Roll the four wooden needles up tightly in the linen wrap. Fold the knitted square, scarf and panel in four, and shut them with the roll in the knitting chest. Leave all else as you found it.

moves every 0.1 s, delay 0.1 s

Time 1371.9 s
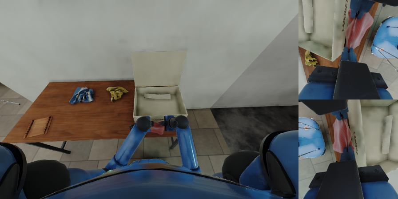C554 R524675322468588534496463593003e557653229 L499675321509592538504538408006e448654242

B528500501
B532500501
B533500501
B531500501
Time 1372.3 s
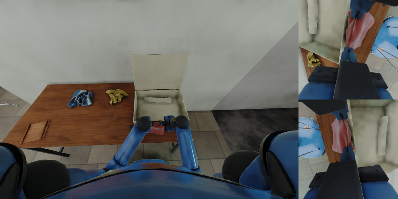C554 R524676321468588534496463593003e557653228 L499675320509592538504538407006e448654240

L500499498 B525500500
B517500500
B508500500
hold
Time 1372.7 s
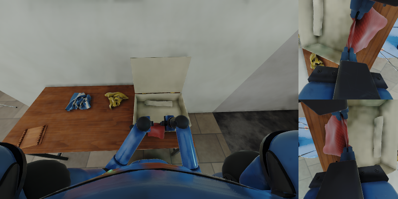C554 R524676321468588533496463593003e557653228 L499675320509592538504537407006e448654240

hold
hold
hold
hold
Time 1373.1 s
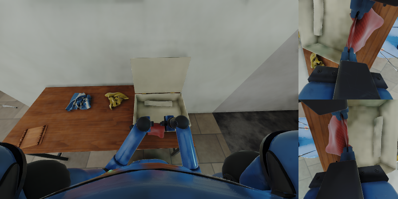C554 R524675322468588534496463593003e557653229 L499675321509592538504538408006e448654242

hold
R500501502499500500500 L500501502499500500500
R500503503498500501500 L500503503498500501500
R501505506497500501500 L500505506496500502500
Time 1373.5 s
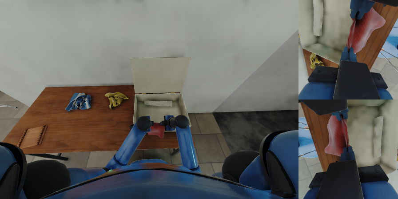C554 R524676323467589533496464593003e557653230 L499676322509593537504537407006e449654242

R501507509496499501500 L500507508495499502500
R500508510494499502500 L500509510494499501500
R501510510494500502500 L500510510494499502500
R501511509494500502500 L500511510494500502500
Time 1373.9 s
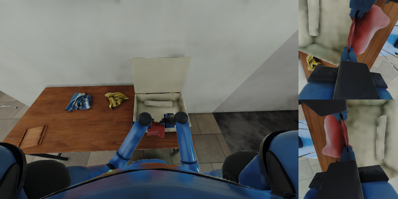C554 R524680326464590526496471596003e555654237 L499680325506595529504529404006e453654248

R500512508494500501500 L500512508494500502500
R500512507494500501500 L499513506494499502500
R500513507494499501500 L499513507494499501500
R500514506494499501500 L499514506494500501500
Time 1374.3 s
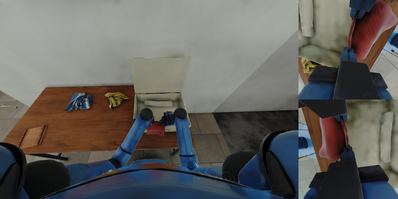C554 R524684330463591519496478598003e554654242 L499685329504598522504521402006e455653252

R500516505494500500500 L500514505494500501500
R500516503495500500500 L500515503495500501500
R500515502495500500500 L500515502495500500500
R500514501495500500500 L499514502496500500500
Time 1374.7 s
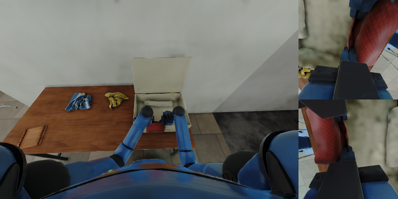C554 R524692332462592510496488599003e554654248 L499692331503599512504512401006e457652257

R500514502496500500500 L499514502496500500500
R500514504496500499500 L500514503496500500500
R500514504496500499500 L500514504496500500500
R500513504497500500500 L499512505497500500500
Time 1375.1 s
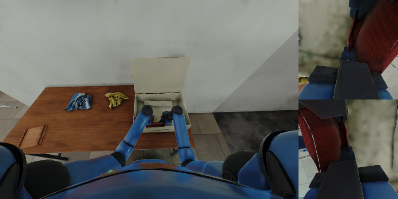C554 R524698333463593504496494600003e553654252 L499698332503600506504506400006e458651260

R500511505 L499511504498500500500
R501508503499500500500 L500508503
R501505502 L500505502499500500500
R500502501499500500500 L500502502
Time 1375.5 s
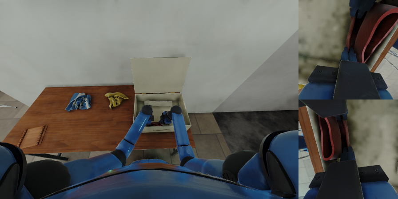C554 R524702335462593503496495600003e553654254 L499702334503600504504504400006e459651261

hold
hold
hold
L500500499
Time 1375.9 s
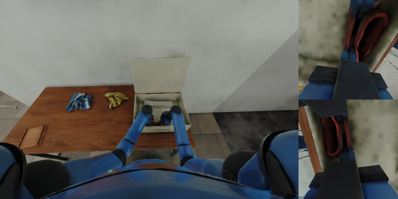C554 R524702335462593502496496600003e553654254 L499702334503600504504504400006e459651262

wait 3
R500500501
L499500500
R500499501
L500500500
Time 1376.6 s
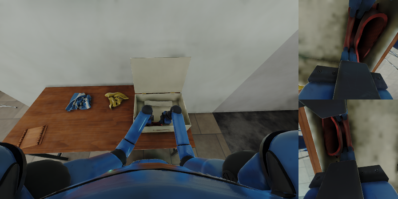C554 R524702335462593502496496600003e553654255 L498702334503600504504504400006e459651262

hold
hold
hold
R500501503 L500500503
R500502506499500500500 L499501506499500500500
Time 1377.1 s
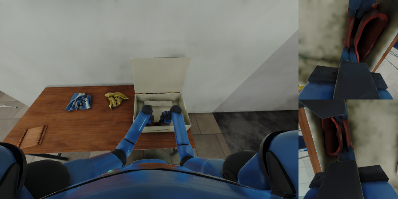C554 R524703336462593502496496600003e553654256 L499703335503600504504504400006e459651262

R500502509 L499503510
R500503512498500499500 L499504513498500500500
R500503515 L499503515498500500500
R500504516498500500500 L499504516498500500500
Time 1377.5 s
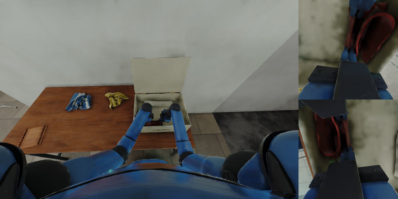C554 R524704341463593500496498600003e553653262 L498704340503600502504502400006e461649267

R500504517 L499504516
R499504517 L500503516
R499504517 L499504516
R500503516 L499504517
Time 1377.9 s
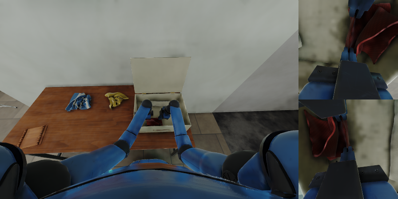C554 R523706349462593499496499600003e552651270 L498706347503600501504501400006e463646274

R500503517 L499503517
R500503517 L499503517
R500503517 L499503517
R499503517 L499503518
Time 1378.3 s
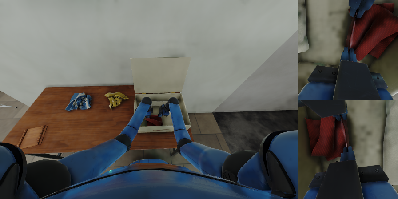C554 R523708356462593499496499600003e552648277 L498708355503600501504501400006e464642281

R499502517 L499503517
R500502517 L499502517
R500502517 L499502517
R499502517 L499502517
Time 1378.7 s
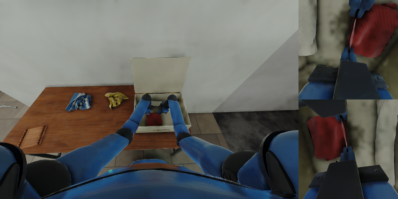C554 R523709364462593499495499600003e551644285 L497709363503600501504501400006e466637289

R499502518 L499502517
R500502517 L499502517
R500502516 L499502516
R500501514 L500501514
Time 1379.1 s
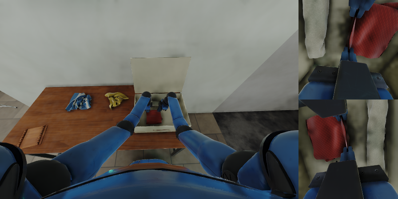C554 R522710371462593499495499600003e551639294 L497710370503600501504501400006e468630298

R500501511 L500501511
R500501508 L499501508
R500500504
hold
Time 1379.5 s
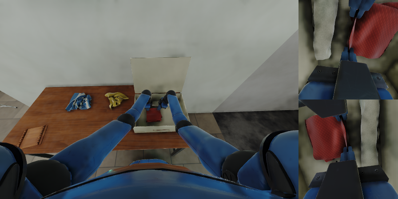C554 R522710375462593499496499600003e550636298 L497710374503600501504501400006e469625302

hold
R500497497 L500497498
R501493495501500500500 L500493495501500500500
R501488491502500500500 L500488491502500500500
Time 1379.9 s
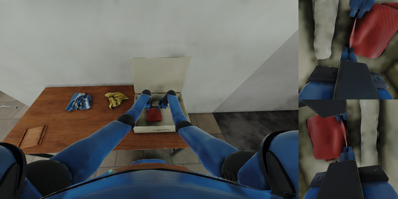C554 R522709374462593500496498600003e550638296 L497709373504600502504502400006e469628299

R500484488502500500500 L500484488502500500500
R500481486503500500500 L500481485503500500500
R500479485503500500500 L501480484504500501500
R501480484504500500500 L501480484504500501500
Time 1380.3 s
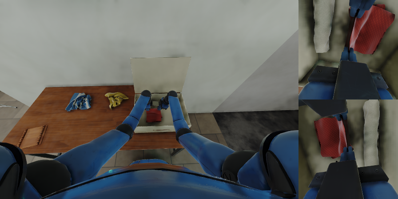C554 R523701368463593504496494600003e551644286 L497701367503600507504507400006e466637289

R501480484504500501500 L500480484504500500500
R500481484504500501500 L500480484504500500500
R500481484505500500500 L501480483505500501500
R501481483505500500500 L501481483505500501500
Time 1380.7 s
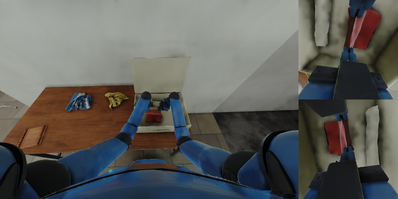C554 R523693362462592510496487599003e551648278 L497693361503599513504512401006e464642281

R501480483505500500500 L500481483505500500500
R501481483505500501500 L500481483505500500500
R500482483505499501500 L500482483505500500500
R501483482505500500500 L501483481505500501500
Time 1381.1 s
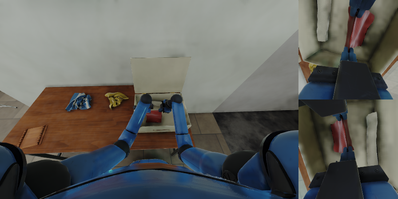C554 R523684354461590518496479598003e552652266 L498684352503598521504521402006e462647270

R501485480505500500500 L501485480505500501500
R501489478506500500500 L501489478506500500500
R501491477506500500500 L501491477506500500500
R501493478505500500500 L500493478505500501500
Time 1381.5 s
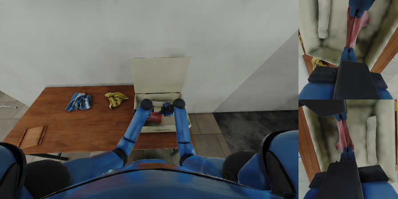C554 R524679344462589526496471596003e553654254 L498679343503595530504530405006e459651261

R501494481504500500500 L500495481504500501500
R500496485503500500500 L500496485503500500500
R500497490502499500500 L500497490502500500500
R500499495 L500499495
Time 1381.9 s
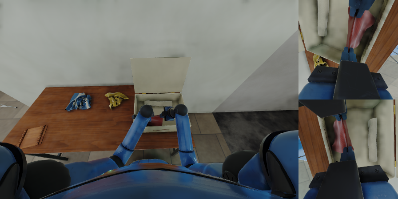C554 R524677337462587530496466594003e554654246 L498677336502594534504534406005e457653255

R501500499501500500500
hold
R500499500
hold
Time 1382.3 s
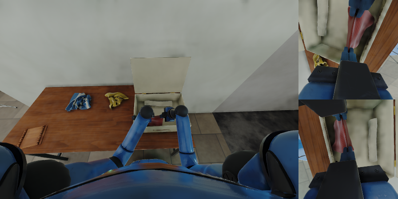C554 R524677337461587530496466594003e554654245 L498677335502594534504534406005e456653254

hold
hold
hold
hold
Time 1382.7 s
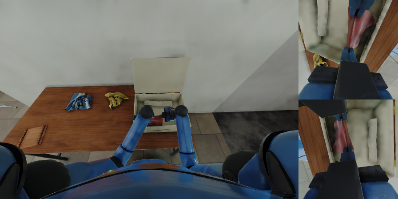C554 R524677337461587530496466594003e554654245 L498677336502594534504534406005e456653254

hold
hold
hold
hold
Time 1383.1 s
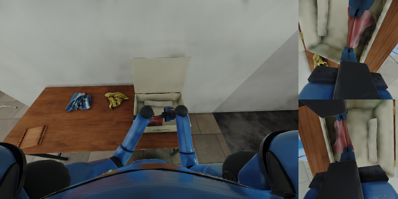C554 R524677337461587530496466594003e554654245 L498677336502594534504534406005e456653254

R500502499 L500502499
R500505497500500500500 L500504497
R501507496 L500506496500500500500
R501508495499500500500 L500508496499500500500
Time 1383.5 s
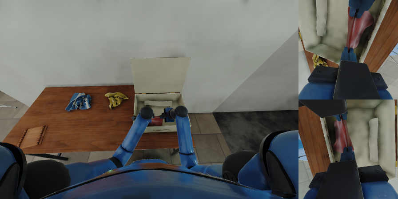C554 R524679336461587530496466594003e554654244 L498679335502594534504534406005e456653253

R500510497 L500511497
R500512499498500500500 L500513499499500500500
R500513502498500500500 L500513502498500500500
R500512505498500500500 L500512505498500500500
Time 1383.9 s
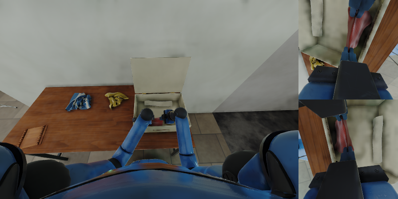C554 R524684336461588527496469595003e554654243 L498684334502595531504531405005e455653253

R500511507 L500511507498500500500
R500509509499500500500 L499509509498500500500
R500507510498500500500 L499507510
R500505512 L499505511499500500500
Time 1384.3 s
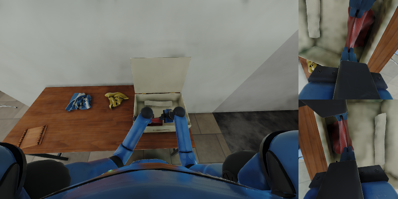C554 R524688339461589524496472596003e554654248 L498688338502596529504529404005e456652255

R500504512499500500500 L499504512498500500500
R500502513499500500500 L500502513
R500501513 L500501513499500500500
R500501513499500500500 L499501513499500500500
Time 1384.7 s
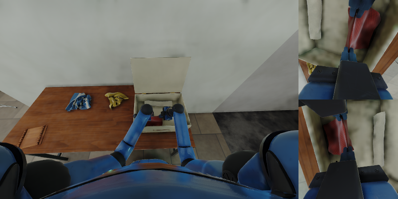C554 R524689345461589523496473596003e553654254 L498690344502596526504526404005e458651260

R499501512498500500500 L499501513499500500500
R499500513 L499500513499500500500
R500500513499500499500 L499501513498500500500
R500501513498501499500 L500501513
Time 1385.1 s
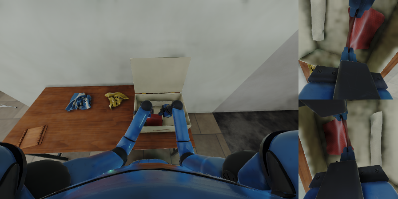C554 R523690351461590521496476597003e553653260 L498690350503597524504524403006e460649266

R500501513 L500501512499500500500
R500501512499500500500 L499501512498500500500
R500500511499500500500 L499501511
R500500510499500500500 L499500510499500500500
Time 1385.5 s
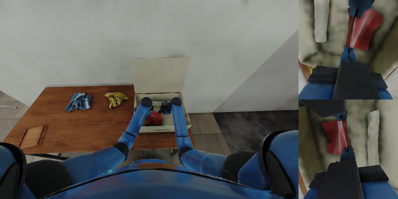C554 R523691356462590519496478597003e552651267 L498691355503597522504522403005e462647271

R500500508499500500500 L500500508
R500500506 L500500506499500500500
hold
hold
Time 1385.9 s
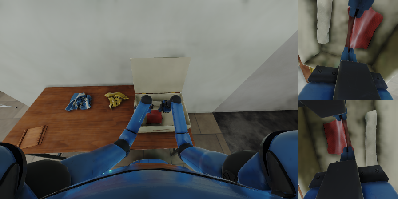C554 R523691359462591518496479598003e552651270 L498691357503598521504521402005e463646273

L500499500
hold
hold
hold
R500501502499500500500 L499501502
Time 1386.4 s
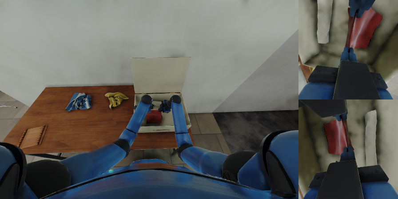C554 R523691359462591518496479598003e552651270 L498691358503598521504521402005e463646274

R500502504 L499502504499500500500
R500504506498500500500 L500503506498500500500
R500505508498500500500 L500505507498500500500
R500505510497500500500 L499506509497500500500
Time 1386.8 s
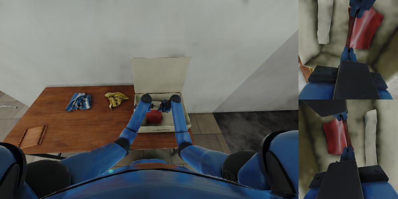C554 R523692361462591516496481598003e552650273 L498692360503598520504519402005e463645277

R499506510497500500500 L499506510497500500500
R499507510498500500500 L499507510497500500500
R500508509498500499500 L500508510
R500508508497500499500 L500509509498499500500
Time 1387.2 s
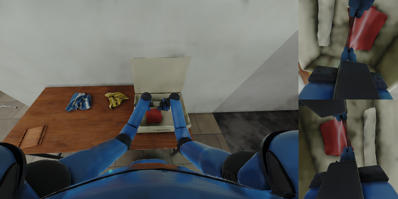C554 R523695365462591513496484599003e551647279 L497695364503599515504515401005e465641282

R500509508497500500500 L500509508497500500500
R500509508498500500500 L500509508497500500500
R500509508498500500500 L500510507497500500500
R500510508497500500500 L499510507497500500500
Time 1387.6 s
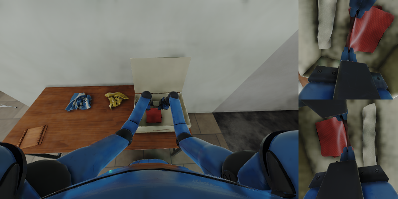C554 R523700369462592510496488599003e551645284 L497700368503599512504511401005e466638288

R500510508497500500500 L499510507497500500500
R500510507496500500500 L500509508497500500500
R500510507496500499500 L500509507497500500500
R500510507497500499500 L499510507497500499500
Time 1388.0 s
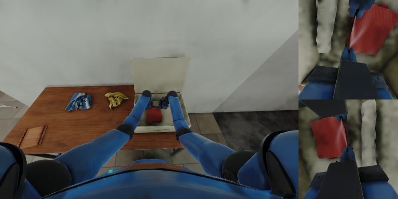C554 R523704373462592505496493600003e551641292 L497704371503600507504507400005e467633294

R499510507497500500500 L499510507497500499500
R500508506497500500500 L500509507497500500500
R500507505497500500500 L500507506497500500500
R500506504 L500505504498500500500
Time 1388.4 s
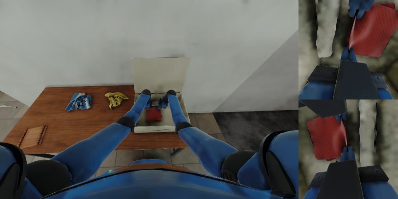C554 R522709375462593500495498600003e550636298 L497709374504600502504502400005e469624303

R500504503499500500500 L500504502
R500502501 L499502501499500500500
hold
R500501500
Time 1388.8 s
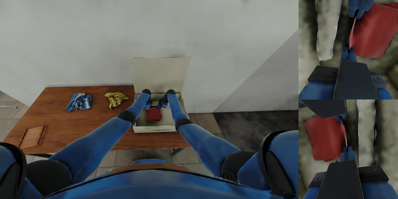C554 R522710377462593499495499600003e550635300 L497710376504600500504500400005e470621306

R500501500499500499500
hold
hold
R500500500500500500511 L500500500500500501510
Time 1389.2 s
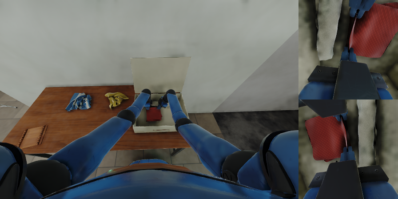C554 R522710377463593499496500600003e550634301 L497710376504600500504500400005e470621306

R500500500500500500523 L500500500500500501521
R500500501
R500499501500500500527 L500499501500500500518
R500498501 L500498501
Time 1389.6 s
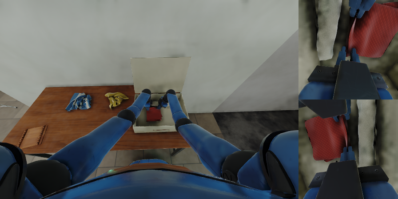C554 R522710377463593499496499600011e550634301 L497710376503600500504500400030e470620306

R500497501500500500514 L500496501
R500492501 L500492501
R500487500 L500487501
R500484498 L500484498
